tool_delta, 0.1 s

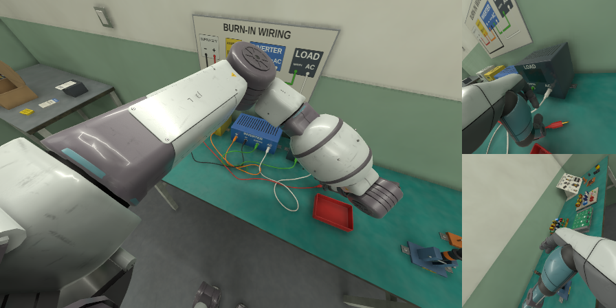R 590 321 -98, -2 19 98, 99 13 -1, 119, tips 21 -14 152, 30 130 154, 6 130 155. L 365 569 328, 9 97 21, 36 17 -92, 6, tips 24 -40 134, 26 -77 135, 9 -55 93. Base. Head 26 51. Camera 623, 0 77 63, 100 0 0

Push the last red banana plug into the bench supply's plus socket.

R500499501t500500500 L498509504500502510500t500500500i500500500m500500500 B500500500
